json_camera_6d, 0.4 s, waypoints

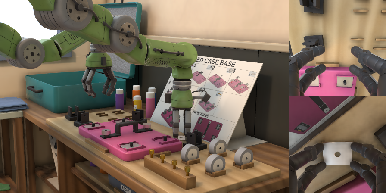R 118 123 1332, 0 98 19, -4 19 -98, 43, tips 18 -30 147, 18 29 147, -18 29 146, -18 -29 146. L -168 -16 1517, 0 98 18, 85 -10 52, 43, tips 19 29 147, 18 -29 147, -18 -29 147, -18 29 147. Base. Camera 404, 0 -98 -19
{"right": {"position": [0.118, 0.123, 1.332], "rotation": [0.999, 0.010, -0.041, -0.042, 0.185, -0.982], "gripper": 0.043, "thumb": [0.018, -0.030, 0.147], "index": [0.018, 0.029, 0.147], "middle": [-0.018, 0.029, 0.146], "ring": [-0.018, -0.029, 0.146]}, "left": {"position": [-0.168, -0.016, 1.517], "rotation": [-0.531, -0.158, 0.832, 0.847, -0.096, 0.523], "gripper": 0.043, "thumb": [0.019, 0.029, 0.147], "index": [0.018, -0.029, 0.147], "middle": [-0.018, -0.029, 0.147], "ring": [-0.018, 0.029, 0.147]}, "base": [0.000, 0.000, 0.000]}

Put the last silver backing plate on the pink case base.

{"right": {"position": [0.117, 0.124, 1.332], "rotation": [0.999, 0.011, -0.041, -0.042, 0.185, -0.982], "gripper": 0.034, "thumb": [0.018, -0.025, 0.147], "index": [0.018, 0.024, 0.146], "middle": [-0.018, 0.025, 0.146], "ring": [-0.018, -0.025, 0.146]}, "left": {"position": [-0.168, -0.016, 1.517], "rotation": [-0.531, -0.158, 0.832, 0.847, -0.095, 0.523], "gripper": 0.043, "thumb": [0.019, 0.029, 0.147], "index": [0.018, -0.029, 0.147], "middle": [-0.018, -0.029, 0.147], "ring": [-0.018, 0.029, 0.147]}, "base": [0.000, 0.000, 0.000]}
